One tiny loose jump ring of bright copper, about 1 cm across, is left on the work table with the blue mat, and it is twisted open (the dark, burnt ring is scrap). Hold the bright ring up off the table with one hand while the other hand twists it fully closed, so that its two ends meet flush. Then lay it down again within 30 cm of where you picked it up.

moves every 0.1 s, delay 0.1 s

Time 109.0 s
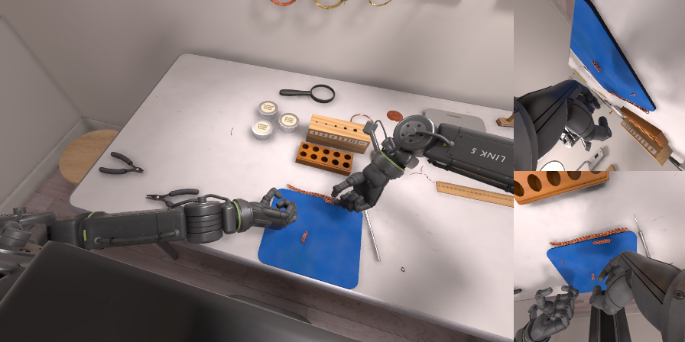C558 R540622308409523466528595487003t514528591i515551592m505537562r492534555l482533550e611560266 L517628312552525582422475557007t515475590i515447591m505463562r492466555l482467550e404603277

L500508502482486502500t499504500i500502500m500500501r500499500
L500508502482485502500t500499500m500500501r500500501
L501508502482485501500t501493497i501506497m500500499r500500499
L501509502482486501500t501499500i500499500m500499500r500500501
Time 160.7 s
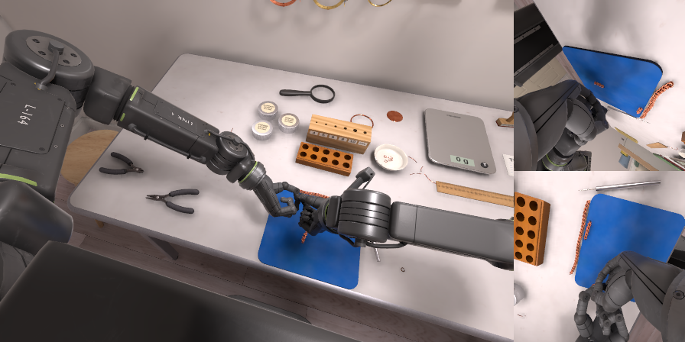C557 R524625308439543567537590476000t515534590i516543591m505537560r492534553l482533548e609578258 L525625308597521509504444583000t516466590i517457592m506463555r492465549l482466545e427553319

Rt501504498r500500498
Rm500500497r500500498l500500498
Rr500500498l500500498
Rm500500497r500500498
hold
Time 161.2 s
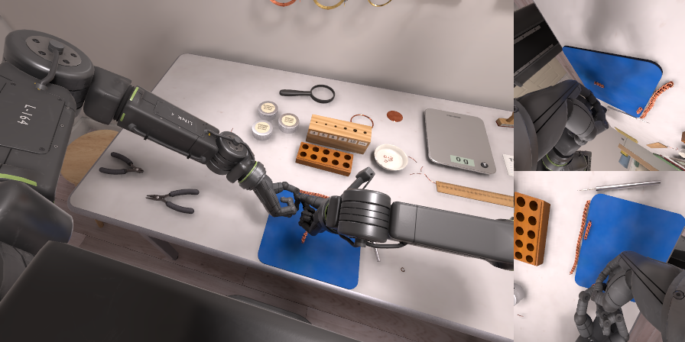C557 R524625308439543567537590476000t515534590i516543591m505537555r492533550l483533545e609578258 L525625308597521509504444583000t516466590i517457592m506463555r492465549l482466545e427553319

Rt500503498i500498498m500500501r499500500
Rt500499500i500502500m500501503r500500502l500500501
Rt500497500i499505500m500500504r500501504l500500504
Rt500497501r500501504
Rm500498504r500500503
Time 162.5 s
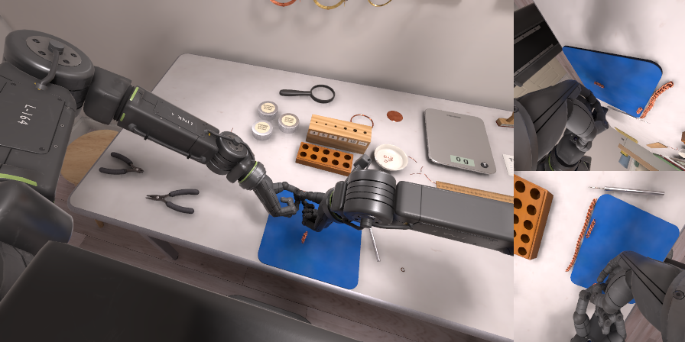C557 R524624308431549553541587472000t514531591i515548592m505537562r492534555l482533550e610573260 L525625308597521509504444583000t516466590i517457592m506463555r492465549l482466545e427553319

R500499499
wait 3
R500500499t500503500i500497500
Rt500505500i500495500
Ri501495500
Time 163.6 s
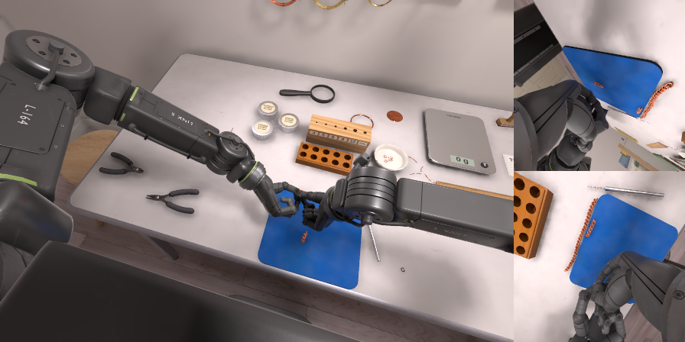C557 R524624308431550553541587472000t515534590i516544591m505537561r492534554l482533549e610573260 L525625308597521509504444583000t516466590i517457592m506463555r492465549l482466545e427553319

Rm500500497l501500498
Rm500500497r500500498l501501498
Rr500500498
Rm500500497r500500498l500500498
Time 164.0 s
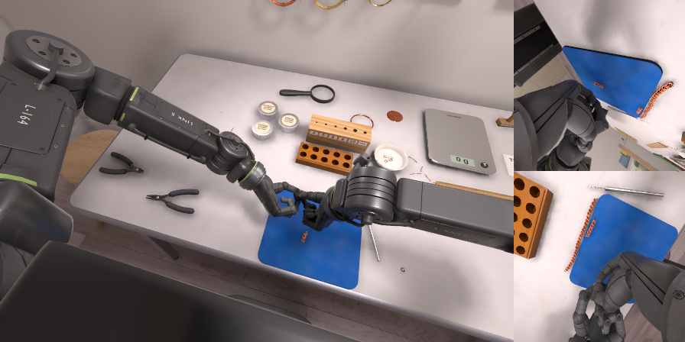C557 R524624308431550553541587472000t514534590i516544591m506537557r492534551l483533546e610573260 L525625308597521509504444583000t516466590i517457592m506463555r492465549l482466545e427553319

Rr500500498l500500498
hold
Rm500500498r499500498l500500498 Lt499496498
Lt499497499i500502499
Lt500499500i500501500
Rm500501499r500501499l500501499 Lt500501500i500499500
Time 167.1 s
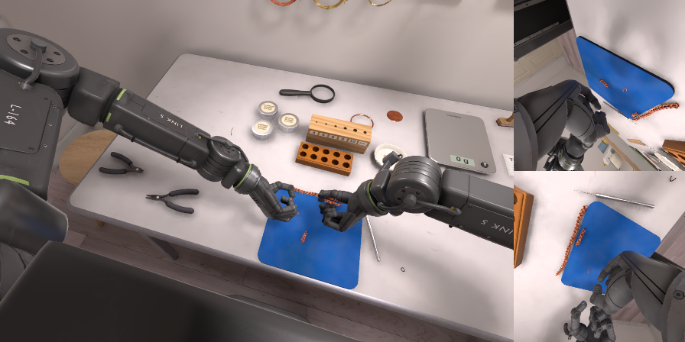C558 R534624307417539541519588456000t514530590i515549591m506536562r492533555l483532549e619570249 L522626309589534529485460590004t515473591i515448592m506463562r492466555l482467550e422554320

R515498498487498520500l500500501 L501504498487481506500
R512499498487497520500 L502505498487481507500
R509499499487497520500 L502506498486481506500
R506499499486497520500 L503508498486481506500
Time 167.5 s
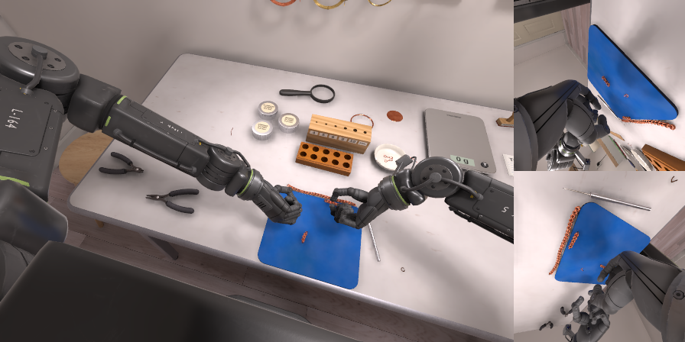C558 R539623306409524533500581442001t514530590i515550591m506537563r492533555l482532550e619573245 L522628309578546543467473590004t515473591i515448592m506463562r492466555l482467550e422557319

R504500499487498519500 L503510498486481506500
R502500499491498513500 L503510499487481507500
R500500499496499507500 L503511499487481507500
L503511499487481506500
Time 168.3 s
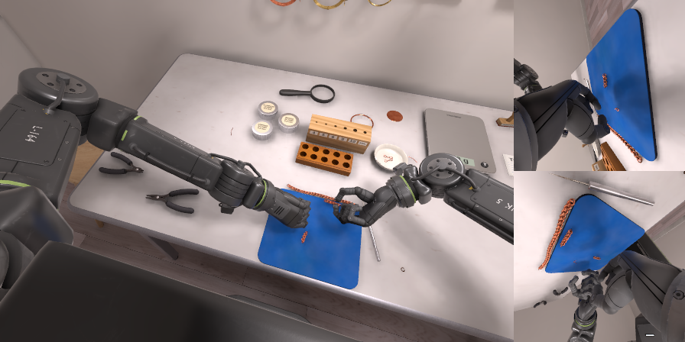C558 R541622306404508528486571431001t514530590i515550591m506537563r492533555l482532550e617578246 L524636309546572552431492572004t515473591i515448592m506463562r492466555l482467550e425568318

L504504499487482506500
L503504499491488504500
L501505499
L500505499499498501500
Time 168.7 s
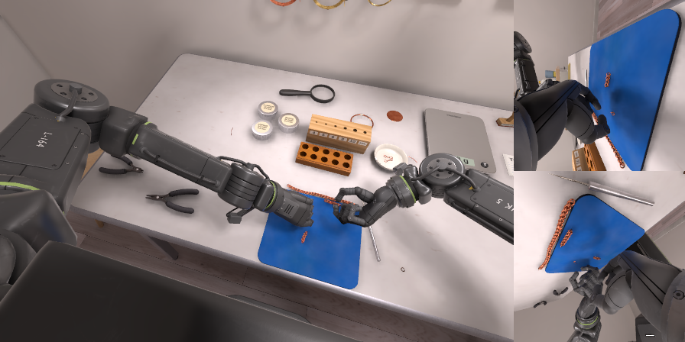C558 R541622306404508528486571431001t514530590i515550591m506537563r492533555l482532550e617578246 L525639309532582548419496559004t515473591i515448592m506463562r492466555l482467550e427572318

L500504500
hold
hold
L499500499
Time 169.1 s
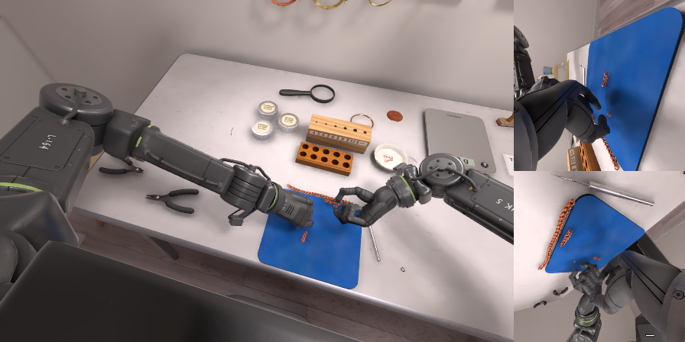C558 R541622306404508528486571431001t514530590i515550591m506537563r492533555l482532550e617578246 L525640309531582548419496558004t515473591i515448592m506463562r492466555l482467550e427572318

hold
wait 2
L499502501500504500500
L498505503500507500500
L498506503500507500500
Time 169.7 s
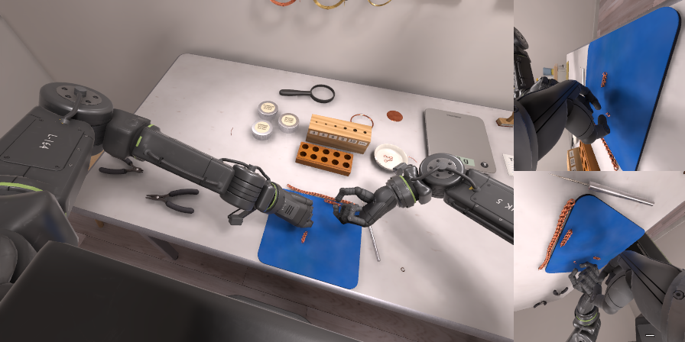C558 R541622306404508528486571431001t514530590i515550591m506537563r492533555l482532550e617578246 L525641310532582547421496561004t515473591i515448592m506463562r492466555l482467550e428571318

L498506501
L499505500
L499504499
hold
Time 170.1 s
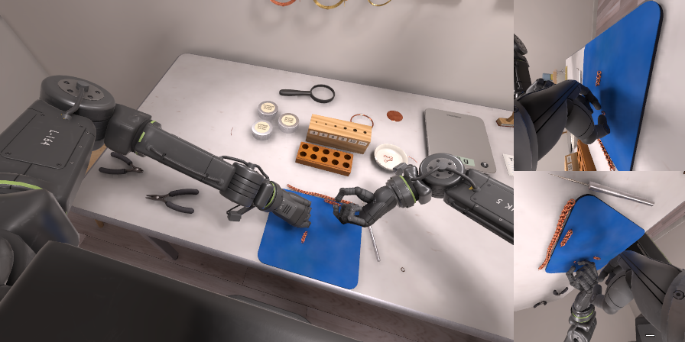C558 R541622306404508528486571431001t514530590i515550591m506537563r492533555l482532550e617578245 L524643310534582546423496564004t515473591i515448592m506463562r492466555l482467550e429570319

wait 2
Lt500497500i500503500
Lt500495500i500505500
Lt500495500i500505500
Lt500496500i501505500
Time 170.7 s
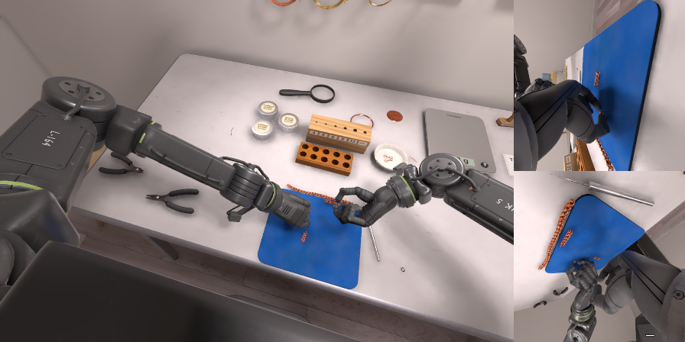C558 R541622306404508528486571431001t514530590i515550591m506537563r492533555l482532550e617578245 L524643310534582546423496564000t515470591i515451592m506463562r492466555l482467550e429570319

Lt500497500i501505500
Lt500497500i501505499
Lt500496500i500503499
L500499499t500500499
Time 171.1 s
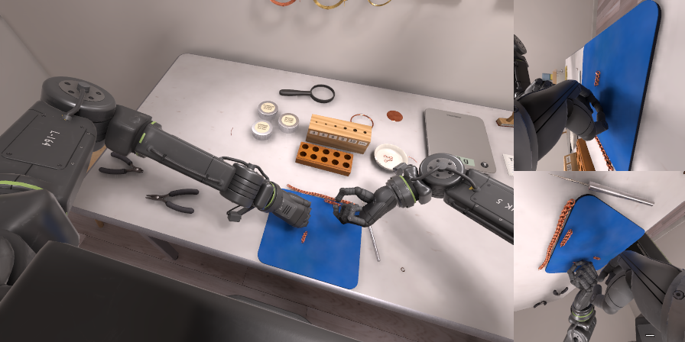C558 R541622306404508528486571431001t514530590i515550591m506537563r492533555l482532550e617578246 L524643310534582546423496564000t515466591i516456592m506463562r492466555l482467550e429570319

L500497499t500498498i500504498m500500499r500500498l501500498
L500493499m500500497
L499489499t501497498r500500497
L499486499m500500497l500500498
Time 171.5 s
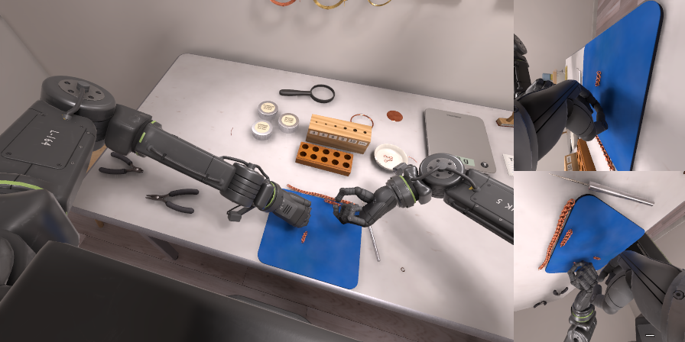C558 R541622306404508528486571431001t514530590i515550591m506537563r492533555l482532550e617578245 L524642310534582546423496564000t515467591i516457592m506463560r492466554l482467549e428569319

L499484499m500500497r500500498l500500498
Lt500496498r500500498
L500493499
Lm500500499r500499498l500499499
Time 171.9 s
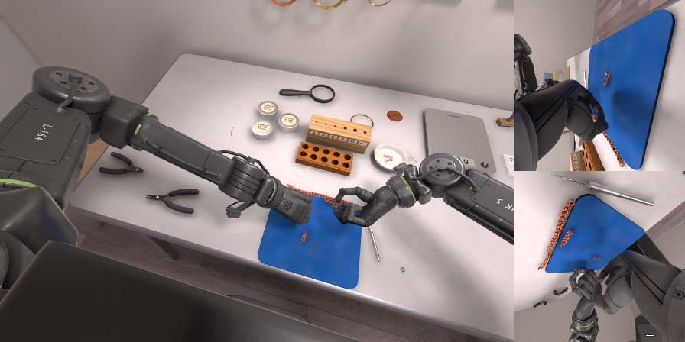C558 R541622306404508528486571431001t514530590i515550591m506537563r492533555l482532550e617578246 L524638310534582546423496564000t515467591i516457592m506463557r492466551l482467547e428566320

hold
hold
R497500500504500498500 L499498499504506498500
R494501500508500497500 L498496499508511496500
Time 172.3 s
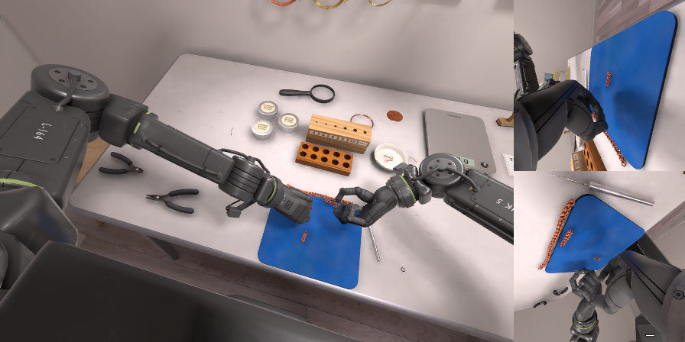C558 R540622306405509528486572432001t514530590i515550591m506537563r492533555l482532550e617578245 L524637310535581546424496565000t515467591i516457592m506463556r492466550l482466546e428566320

R492501500511500495500 L498494499512515495500
R491501500512500495500 L498493499512516495500
R491501500513501495500 L499493499513517495500
R491501501513501495500 L499494499512517495500
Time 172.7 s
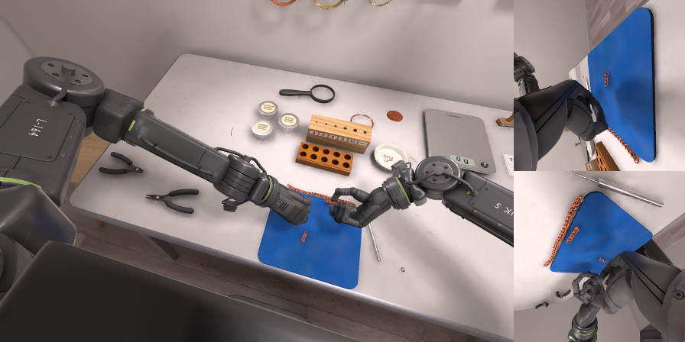C558 R538623307405510530490581442001t514530590i515550591m506537563r492533555l482532550e618577245 L524635310549572549437490577000t515467591i516457592m506463556r492466550l482466546e427562320

R491501501512501495500 L499494499512517495500
R491501501512500495500 L498494499512517495500
R491501500512500495500 L498494500512517495500
R491501500513500495500 L499494500513517495500
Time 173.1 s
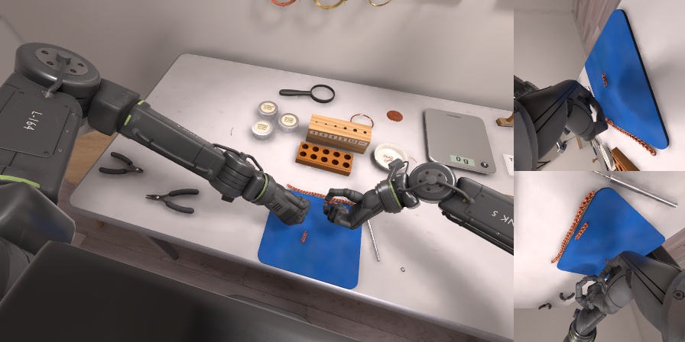C558 R535624307406511532495589455001t514530590i515550591m506537563r492533555l482532550e618577244 L525632310563561548453481586000t515467591i516457592m506463556r492466550l482466546e427558321

R492501500512501495500 L499494500513517495500
R491502500512501495500 L499493500512517495500
R491501500512500495500 L499493500512517495500
R491501500513500495500 L499494500512517495500
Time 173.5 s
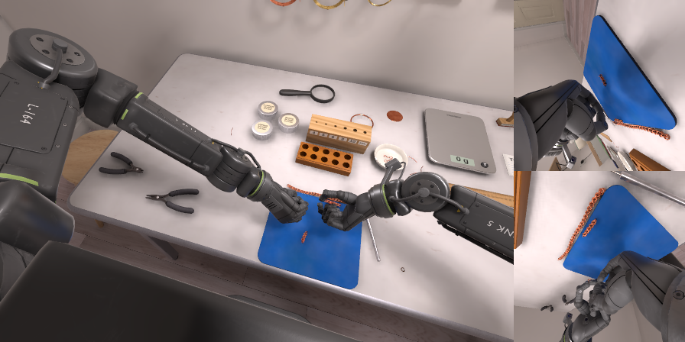C558 R532624308407512534501595469001t514530590i515550591m506537563r492533555l482532550e618577244 L525630310576550542470470591000t515467591i516457592m506463556r492466550l482466546e428554322

R491501500513500495500e500498503 L499494501512517495500
R491502501513501495500 L499494501512516495500
R491502501512501495500 L499493501512516495500
R491501500512501495500 L499494500512517495500
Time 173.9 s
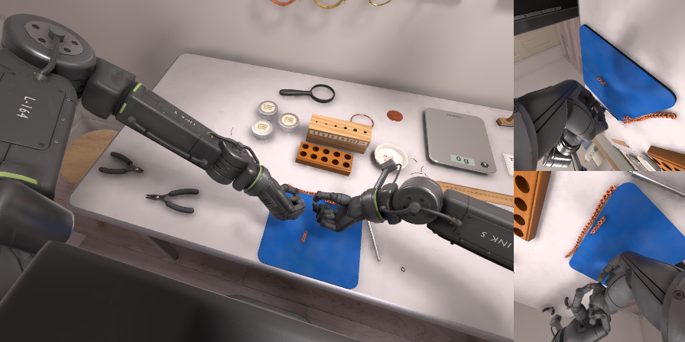C558 R529625308408512536506598484001t514530590i515550591m506537563r492533555l482532550e618576245 L525627310586540532486458590000t515467591i516457592m506463556r492466550l482466546e429550322

R492501500512500495500 L499493500513517495500
R492501500512500496500 L500494501512516496500
R494501500508500497500 L500496500508511497500
hold
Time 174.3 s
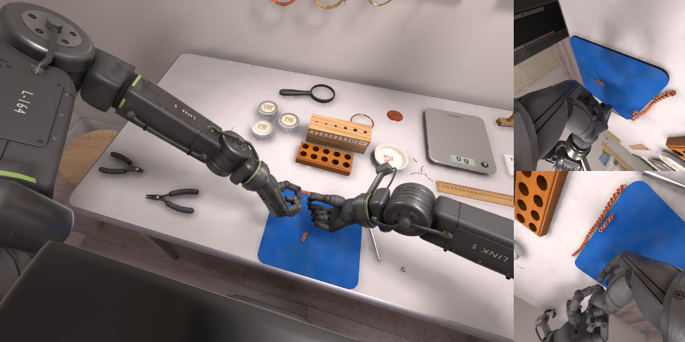C558 R526625309408512538511599497001t514530590i515550591m506537563r492533555l482532550e617578244 L525625310593532520500447585000t515467591i516457592m506463556r492466550l482466546e431547323

L499499499
hold
hold
hold
R499499500498498500500
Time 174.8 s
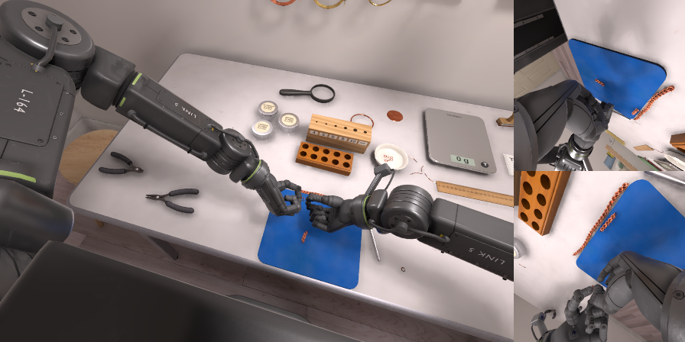C558 R526625309408512538512599498001t514530590i515550591m506537563r492533555l482532550e617578245 L525625310593531519501446584000t515467591i516457592m506463556r492466550l482466546e430547323

R498500500497497500500
R498500500495495500500
R497500500495495501500
R497499500495495501500
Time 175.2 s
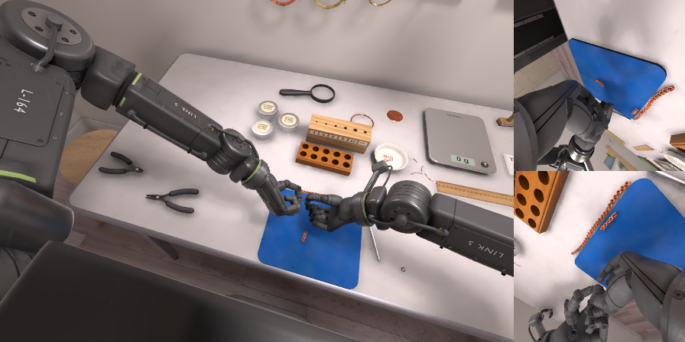C558 R525626309407513533512599493001t514530590i515550591m506537563r492533555l482532550e617577247 L525625310593531519501446584000t515467591i516457592m506463556r492466550l482466546e430547323

R497499499495495501500
hold
hold
hold
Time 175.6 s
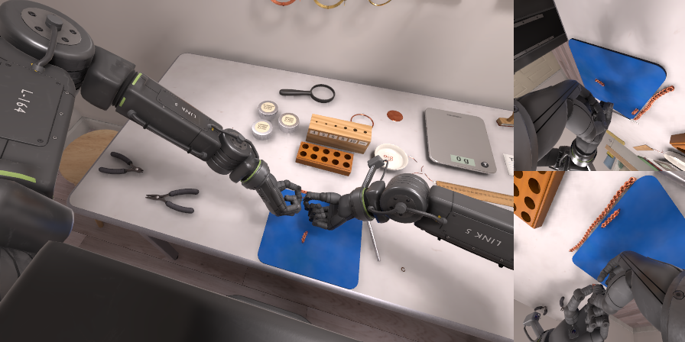C558 R525626309405514528511599490001t514530590i515550591m506537563r492533555l482532550e616577248 L525625310593531519501446584000t515467591i516457592m506463556r492466550l482466546e430547323

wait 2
R499499500498498500500
R499499500497497501500
hold
R499499499 Lt499497498i501504497l500500499
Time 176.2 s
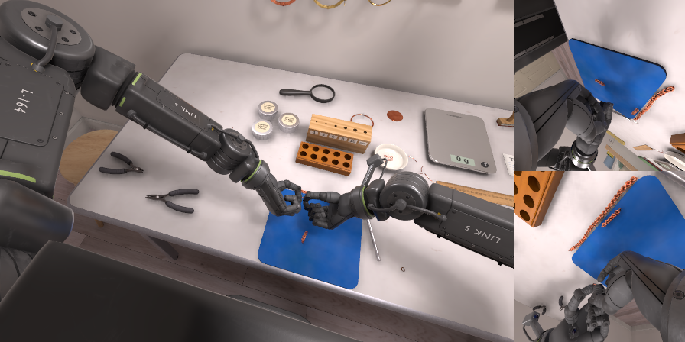C558 R525625309404514526511599488001t514530590i515550591m506537563r492533555l482532550e616577249 L525625310593531519501446584000t515467591i516457592m506463556r492466550l482466546e430547323

R499499499
L500499499501500500500
hold
Rt500504500i500495500
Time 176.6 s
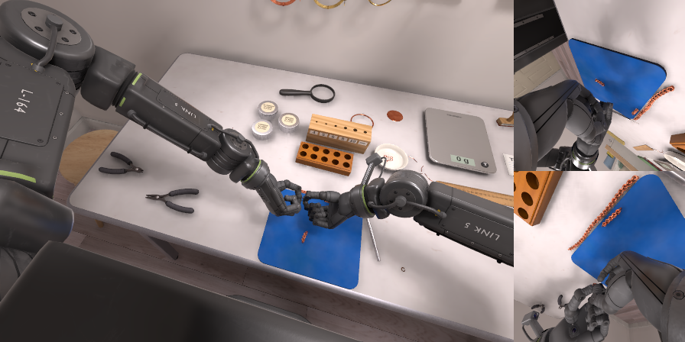C558 R524625309404514526511599487001t514530590i515550591m506537563r492533555l482532550e616577249 L525625310593531519501446584000t514467590i516457592m506463556r492466550l482466545e431547323

hold
Rt500504500
Rt500503501i500496500
Rt500503501
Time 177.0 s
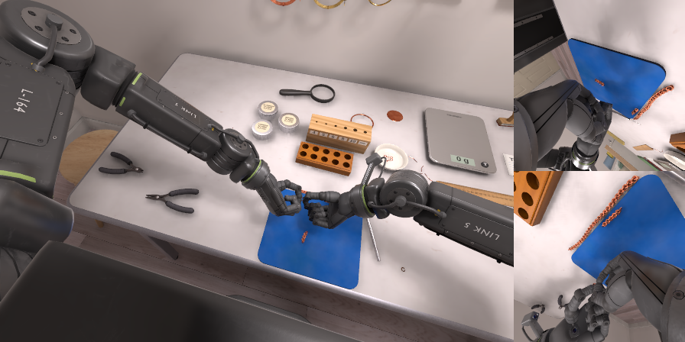C558 R524625309404514526511599487000t514534590i516545592m506537563r492533555l482532550e616577249 L525625310593531519501445584000t514467590i516457592m506463556r492466550l482466545e431547323

Rt500499500i500499500
Rt501501498i501497498m500500499r500501499l500501499
Rt501502497i501496497m500500497r500500498l500500498
Rt501505497i501495497r500500497l501500498
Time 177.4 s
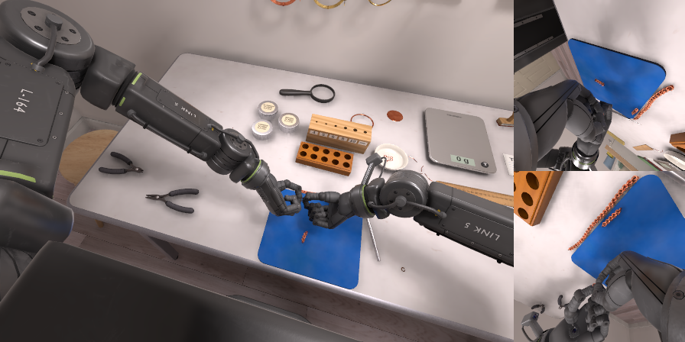C558 R525625309404514526511599487000t515534590i516544592m506537562r492534555l482533550e616577249 L525625310593531519501445584000t513467590i516457591m506463556r492466550l482466545e430547323

Rm500500497l501500498 Lt502497499r500499500
Rt500503499m500500497r500500498l501500498
Rr500500498l500500498
Rm500500497r500500498l500500498
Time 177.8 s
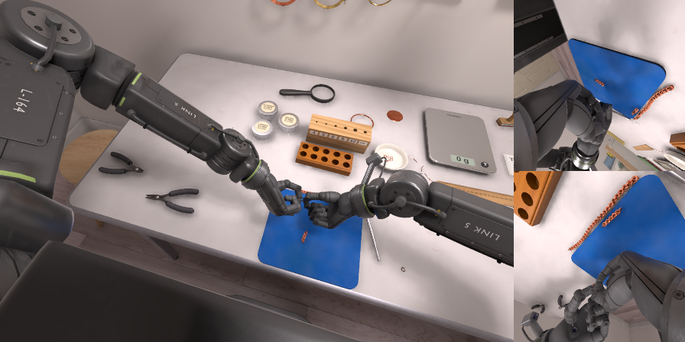C558 R525625309404514526511599487000t515535589i516543591m506537558r492533552l483533547e616577249 L525625310593531519501445584000t514467590i516457591m506463556r492465550l482466545e430547323

hold
Ri501497498 Lt502494498i501505497
Rt500499500i500501499m500500502r500500501l500500501 Lt502491496i501508495m500500498r500500499l500499499
Rt500496501i499505500m499500505r500500502l500499502 Lr500500498
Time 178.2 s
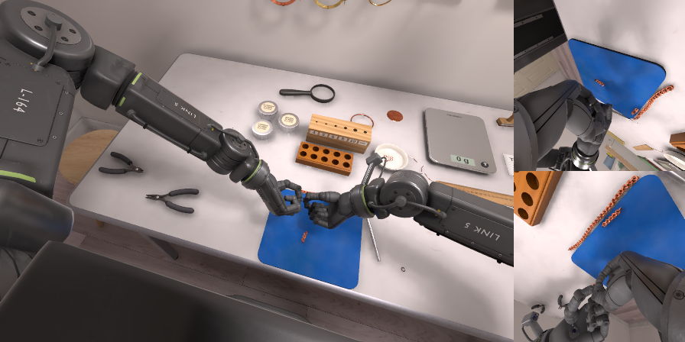C558 R525625309404514526511599487000t514535589i516544591m506537556r492533551l482533546e616577249 L525625310593531519501445584000t514467590i517457592m506463556r492465550l482466545e430547323

Rt500495501i499505500m499500506r499501504l500500503 Li501508494m500500498
Ri499504501 Lm500499498r499499498l500499499
Rm500500502r500501503l500501502
R499500499501502500500r500500502l500500501
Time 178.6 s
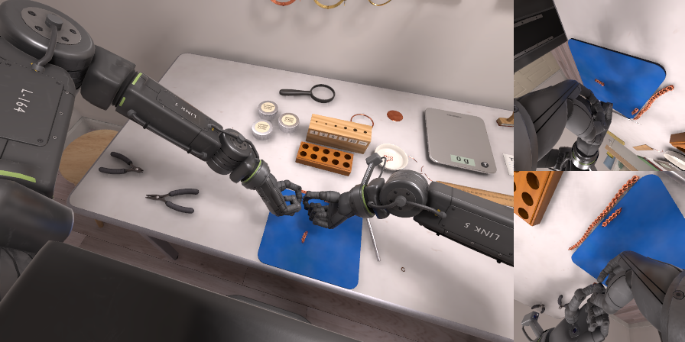C558 R524625309404514526511599487000t514530590i515549592m505537562r492534554l482533549e616577249 L525625310593531519501445584000t514466591i516457592m506462553r491464547l481465543e431547323

R499500499503507501500t500499500l500500501
R498500498505512502500
R498500498506515502500
R498500498506516503500
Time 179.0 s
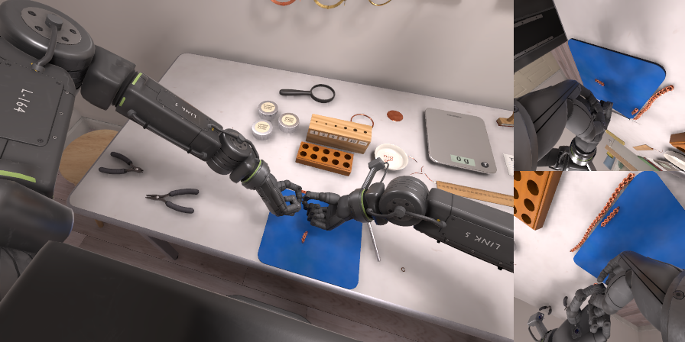C558 R524626309408511537508599491001t514530590i515549592m505537562r492534556l482533550e616578247 L525625310593531519501445584000t514466590i516457592m506462553r491464547l481465543e431547323

R497500498506515503500
R498499498505512502500e499511488
R499499499503508501500
hold
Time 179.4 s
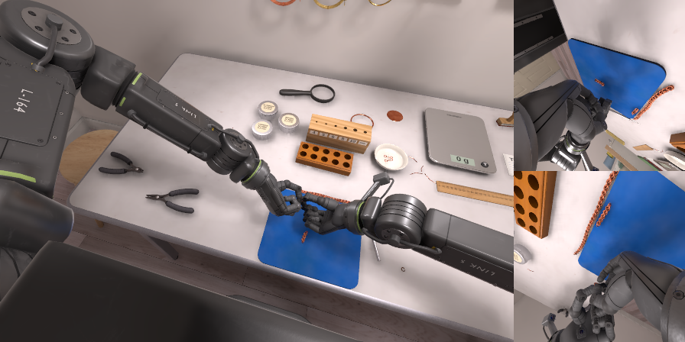C558 R524625309414506551504600496001t514529590i515549592m505537562r492534556l482533550e616582242 L525625310593531519501445584000t514466590i516457592m506462553r491464547l481465543e431547323

hold
hold
hold
R500500499500497500500
R500500499500494500500
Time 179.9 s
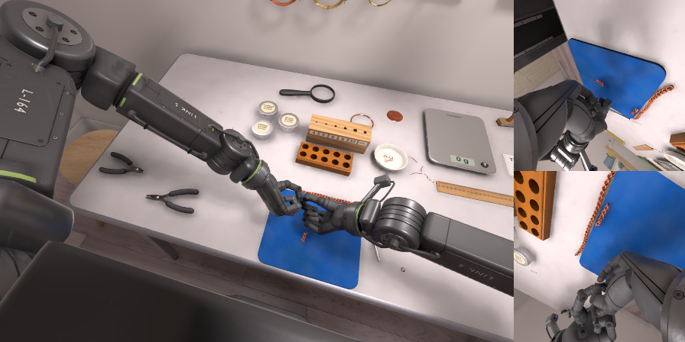C558 R524626309414506551504600496001t514529590i515549592m505537562r492534556l482533550e616582242 L525625310593531519501445584000t514466590i516457592m506462553r491464547l481465543e431547323

hold
hold
hold
hold
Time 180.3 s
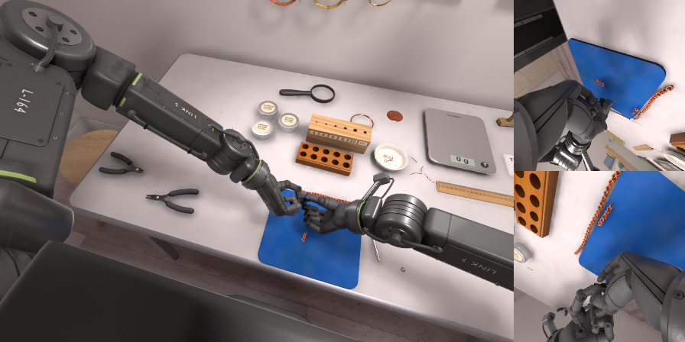C558 R524626309412506547504600496001t514529590i515549592m505537562r492534556l482533550e617580243 L525625310593531519501445584000t514466590i516457592m506462553r491464547l481465543e431547323

Rt500503500i500497500
Rt500505500i501495500
Ri501495500
Rt500504500i501495499 Lt503492496
Rt500503500i500499499
Rt500501499i500497498
